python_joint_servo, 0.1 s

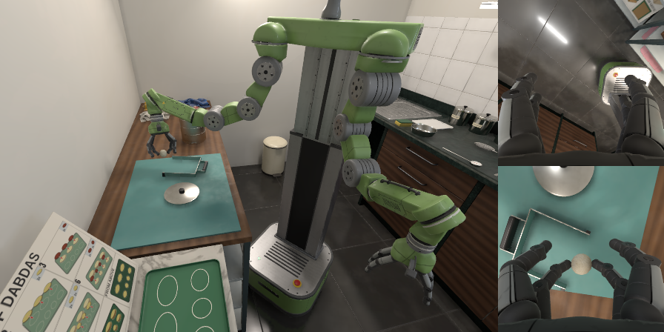R joints 64 23 31 55 124 165 78, 357 -592 118, 17 30 -94, 87 -49 1, 86, tips 18 -51 146, 18 51 147, -18 25 147, -18 -24 147. L joints 44 -20 57 76 61 -149 106, 343 453 84, 0 0 -100, 0 -100 0, 126, tips 18 74 147, 18 -74 147, -18 -74 147, -18 74 147. Torso joints 714. Base. Camera 927 346 708, -68 -50 -54, -61 79 3
right.servo_j([1.110, 0.395, 0.536, 0.959, 2.161, 2.879, 1.357])
right.gripper.move(0.086)
right.move_thumb(0.018, -0.051, 0.146)
right.move_index(0.018, 0.051, 0.147)
right.move_middle(-0.018, 0.025, 0.147)
right.move_ring(-0.018, -0.024, 0.147)
left.servo_j([0.773, -0.351, 0.993, 1.329, 1.061, -2.596, 1.858])
left.gripper.move(0.126)
left.move_thumb(0.018, 0.074, 0.147)
left.move_index(0.018, -0.074, 0.147)
left.move_middle(-0.018, -0.074, 0.147)
left.move_ring(-0.018, 0.074, 0.147)
torso.move(0.714)
base.move(0.000, 0.000, 0.000)

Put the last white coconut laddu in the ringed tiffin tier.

right.servo_j([1.237, 0.327, 0.712, 0.876, 2.163, 2.884, 1.434])
right.move_thumb(0.019, -0.052, 0.146)
right.move_index(0.018, 0.050, 0.147)
right.move_middle(-0.018, 0.022, 0.147)
right.move_ring(-0.018, -0.021, 0.147)
left.servo_j([0.773, -0.350, 0.993, 1.329, 1.060, -2.595, 1.858])
